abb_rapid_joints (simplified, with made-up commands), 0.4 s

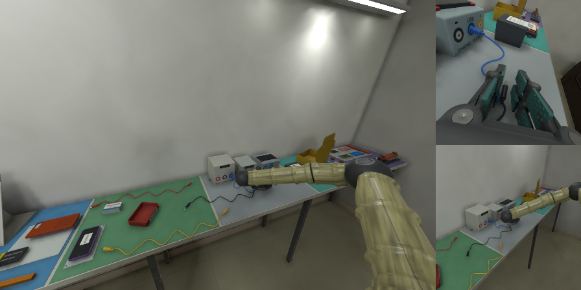R joints 100 48 58 100 42 105 128, 809 -483 50, 25 -86 -44, -96 -27 -1, 22. Torso joints 556. Camera 141 -19 638, 90 -18 -40, -20 -98 0
MoveAbsJ [100.4,48.3,58.3,99.8,41.7,105.2,128.3], v10, fine, tool0;
g_MoveTo 21.8;
Set_torso [556.1];

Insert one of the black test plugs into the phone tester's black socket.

MoveAbsJ [99.7,48.4,57.9,99.2,41.1,104.2,128.6], v40, fine, tool0;
